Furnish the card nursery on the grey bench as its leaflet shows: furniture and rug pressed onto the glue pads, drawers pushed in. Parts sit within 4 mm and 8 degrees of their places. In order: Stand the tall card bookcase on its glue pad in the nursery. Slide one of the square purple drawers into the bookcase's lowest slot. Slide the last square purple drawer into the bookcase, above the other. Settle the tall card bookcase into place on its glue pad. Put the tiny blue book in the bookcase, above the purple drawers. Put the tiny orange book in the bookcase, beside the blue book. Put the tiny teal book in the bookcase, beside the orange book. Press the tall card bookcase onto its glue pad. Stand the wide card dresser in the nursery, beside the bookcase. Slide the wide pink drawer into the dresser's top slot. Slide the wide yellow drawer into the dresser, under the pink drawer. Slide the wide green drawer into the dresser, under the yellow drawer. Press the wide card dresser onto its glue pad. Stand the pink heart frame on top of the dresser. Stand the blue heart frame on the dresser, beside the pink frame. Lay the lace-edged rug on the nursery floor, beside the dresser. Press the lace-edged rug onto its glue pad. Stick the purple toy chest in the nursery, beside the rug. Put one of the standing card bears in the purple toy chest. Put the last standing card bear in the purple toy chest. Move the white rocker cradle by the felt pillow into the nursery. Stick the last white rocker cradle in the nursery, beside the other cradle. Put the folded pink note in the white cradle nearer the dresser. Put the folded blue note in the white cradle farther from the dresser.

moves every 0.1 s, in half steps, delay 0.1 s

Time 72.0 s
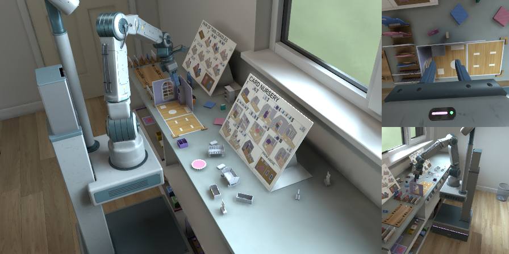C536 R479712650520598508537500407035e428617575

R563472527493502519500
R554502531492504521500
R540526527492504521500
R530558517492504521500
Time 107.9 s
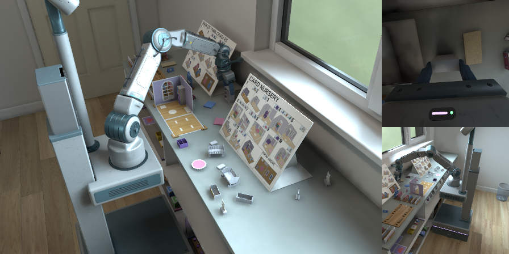C536 R541738659519598508537500407060e462647610

R498476499
R495450497e482482491
R479428488
R464418478
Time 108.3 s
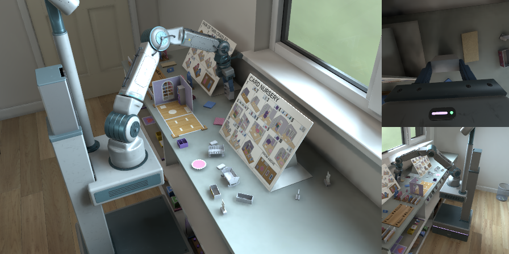C536 R539728658519598508537501407060e458643607

R454410471
R452408470
R450412471
R446414469
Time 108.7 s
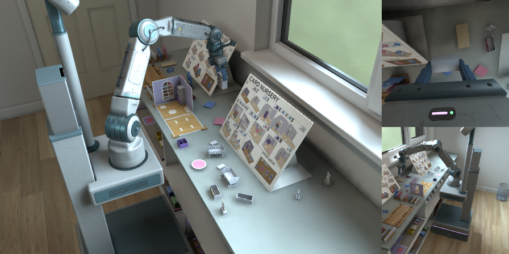C536 R528706651519598508536501407060e448630597

R439418465
R432424462
R426436457
R423450453
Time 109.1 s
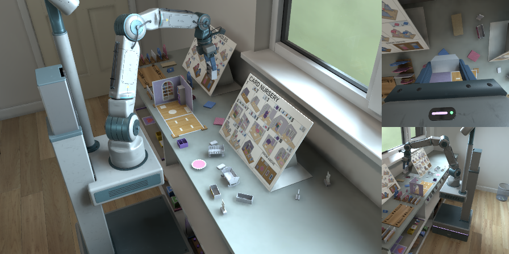C536 R513691642520598509536501407060e438620581

R426466455
R433480460497498501500
R437494465
R436506466
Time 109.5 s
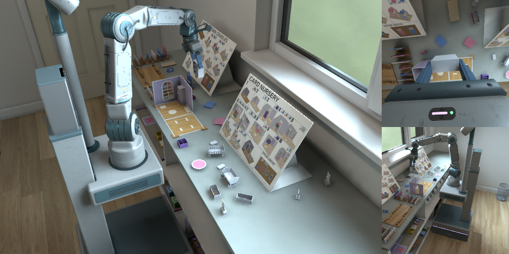C536 R500688635520598508537500407060e432615564

R432530471
R431556477
R447580494
R469596509
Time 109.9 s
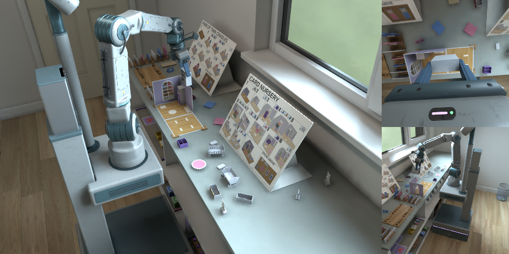C536 R486699630519598508537500407060e431613555

R487604522
R496602527e494514580
R500598527e494518584
R501590525e499522580
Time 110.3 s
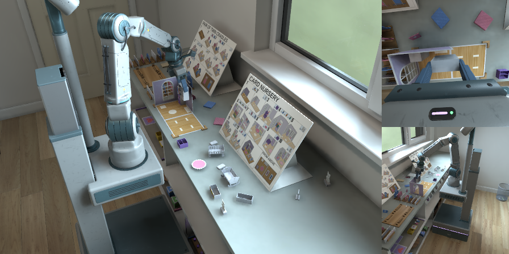C536 R485721636519598507537500407060e430616571

R502572519502502501500
R500550513
R501524507
R501508503
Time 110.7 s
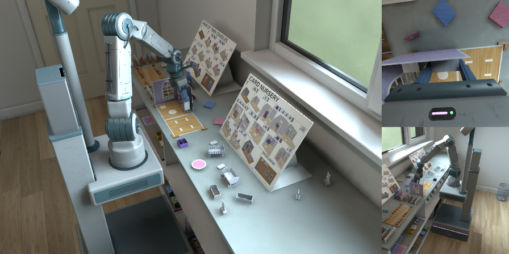C536 R485733639519598508536501407060e431620581

R500500500
hold
R500500500
R507508504
R513514506
